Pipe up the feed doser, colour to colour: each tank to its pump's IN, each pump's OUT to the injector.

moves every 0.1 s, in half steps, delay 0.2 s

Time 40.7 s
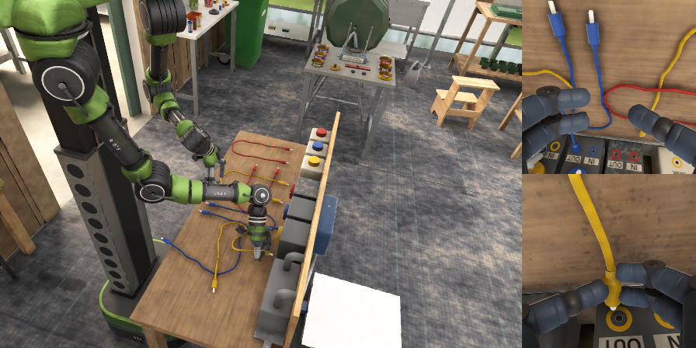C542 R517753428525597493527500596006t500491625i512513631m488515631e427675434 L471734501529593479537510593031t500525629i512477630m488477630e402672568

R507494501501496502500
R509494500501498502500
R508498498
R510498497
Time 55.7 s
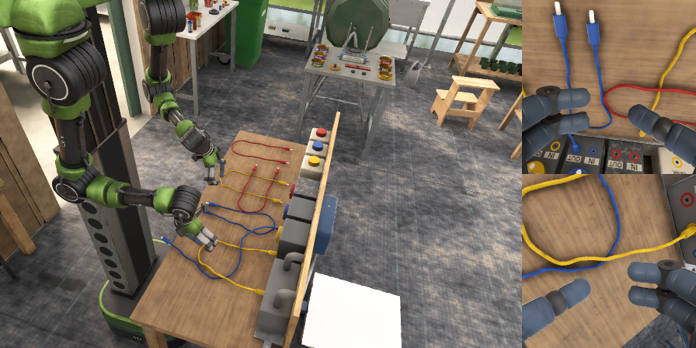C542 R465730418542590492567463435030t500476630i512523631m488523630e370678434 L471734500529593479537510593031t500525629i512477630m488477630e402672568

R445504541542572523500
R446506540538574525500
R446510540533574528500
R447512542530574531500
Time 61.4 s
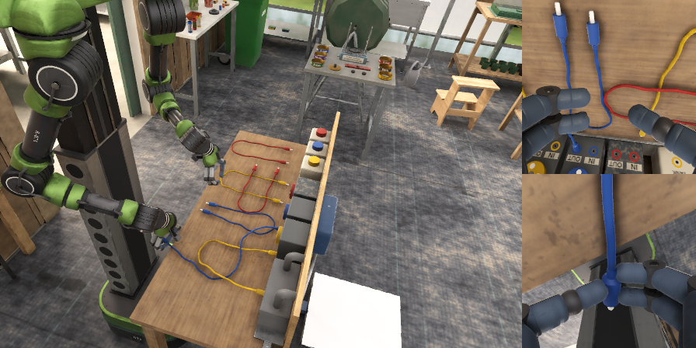C542 R426764445493600506437500422006t500491626i512513631m488514631e343666428 L471734500529593479537510593031t500525629i512477630m488477630e402672568

R546406471501440477500
R550410466500428470500
R551422464496424466500
R552434461491422466500
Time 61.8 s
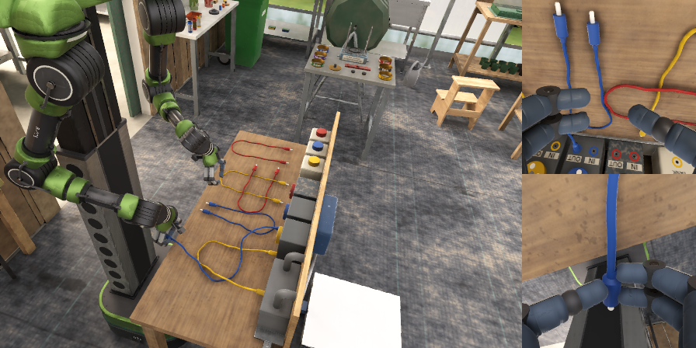C542 R433749440504600505462506408006t500491626i512513631m488514631e345667438 L471734500529593479537510593031t500525629i512477630m488477630e402672568

R553444458485422467500
R555454455480422470500
R554462453475422475500
R555470450473422478500
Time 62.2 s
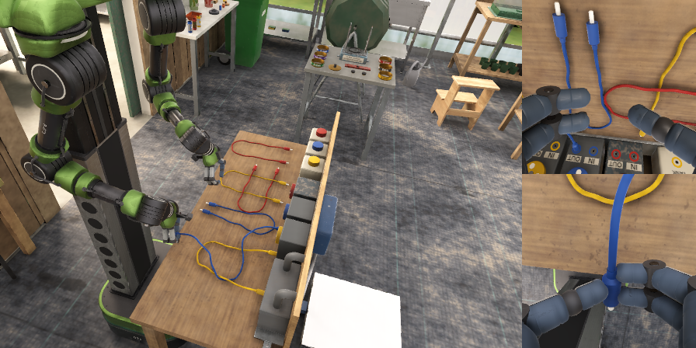C542 R441739435519598504502503400006t500491626i512513631m488514631e352670443 L471734501529593479537510593031t500525629i512477630m488477630e402672568

R555476450468424483500
R557482449466424487500
R557484449461426487500
R554488448458428486500
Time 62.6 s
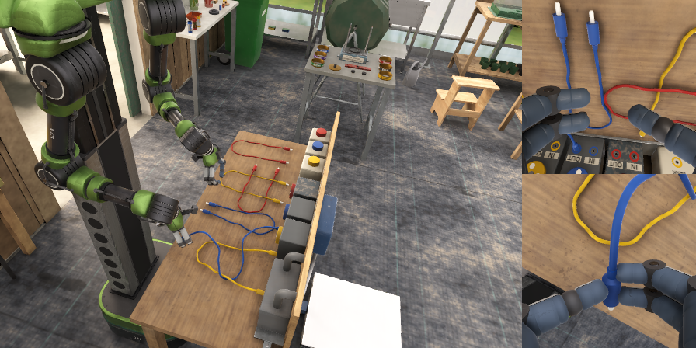C542 R451734426531595499545484412006t500491626i512513631m488514631e361675439 L471734500529593479537510593031t500525629i512477630m488477630e402672568

R552490449458428486500
R551492450458428489500
R549494451458426493500
R549496451458426498500
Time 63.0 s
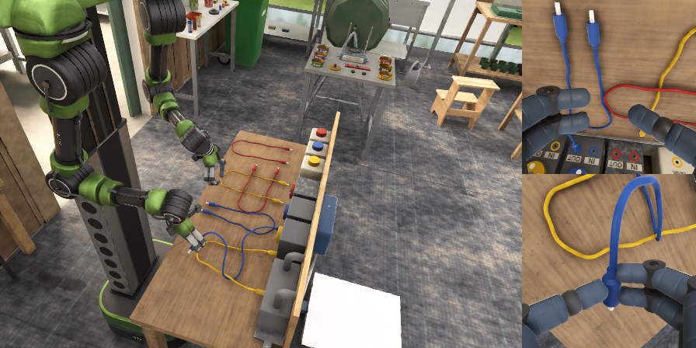C542 R460732417541591492574462444006t500491625i512513631m488514631e368677435 L471734500529593479537510593031t500525629i512477630m488477630e402672568

R548496450459426504500
R548498450460426510500
R549500447462426518500
R552502445466426525500
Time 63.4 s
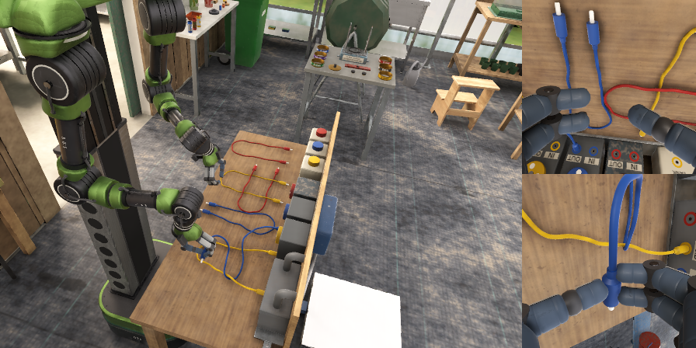C542 R469732409546588490588453491006t500491625i512513631m488514631e376679432 L471734500529593479537510593031t500525629i512477630m488477630e402672568

R555504441469426530500
R555506437472428533500
R556510434474426532500
R556516434477424526500
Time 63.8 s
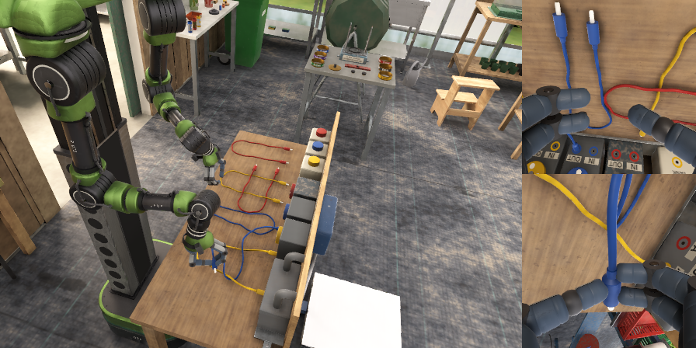C542 R477732399538592490587468538006t500491625i512513631m488514631e390681429 L471734500529593479537510593031t500525629i512477630m488477630e402672568

R557526433480420522500
R557538433483418518500
R556556436482418514500
R556576443485418510500
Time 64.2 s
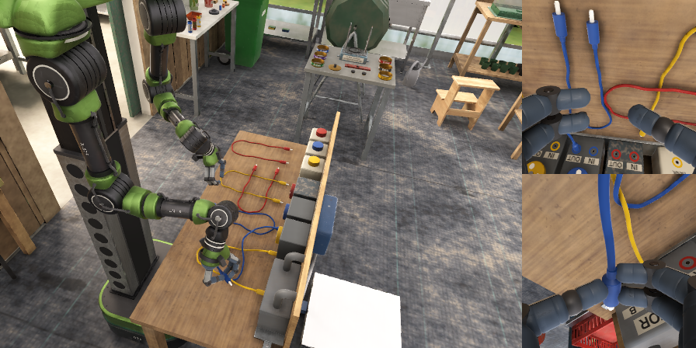C542 R487736388527596493565488575006t500491625i512513631m488514631e401681426 L471734500529593479537510593031t500525629i512477630m488477630e402672568

R554580453488430507500
R552570466490450503500
R541548478495472498500
R524526490
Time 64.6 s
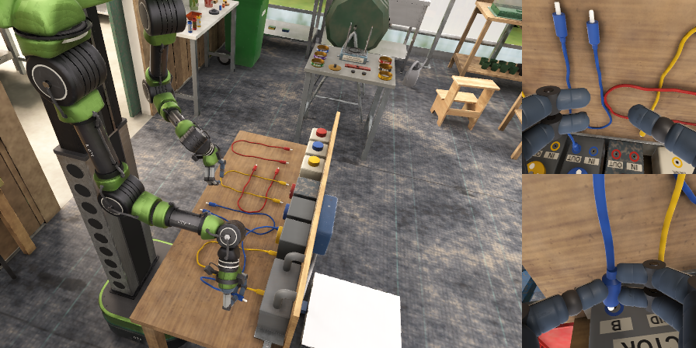C542 R497748378522597496526498596006t500491625i512513631m488514631e409680423 L471734500529593479537510593031t500525629i512477630m488477630e402672568

hold
R500502500499500498500
hold
hold
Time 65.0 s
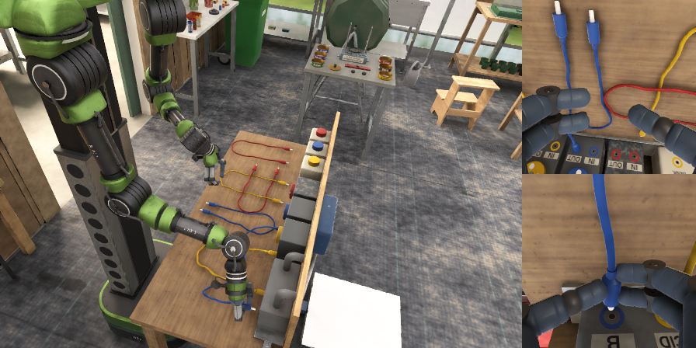C542 R501752376523597496518500598006t500491625i512513631m488514631e411679422 L471734500529593479537510593031t500525629i512477630m488477630e402672568

hold
hold
R501498502
R504498500
R507498501
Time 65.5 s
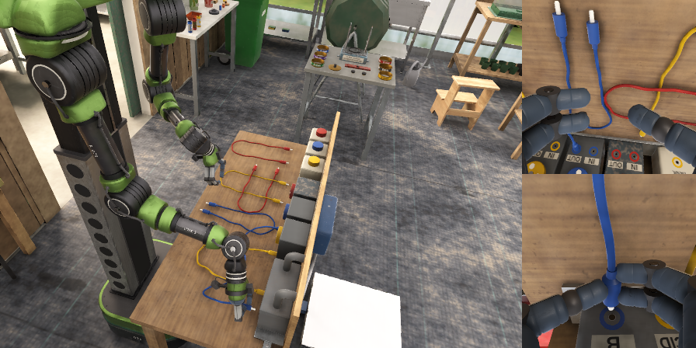C542 R501752376523597496518500598006t500491625i512513631m488514631e411679422 L471734500529593479537510593031t500525629i512477630m488477630e402672568

R509498500
R509498500
R510498497
R510498497
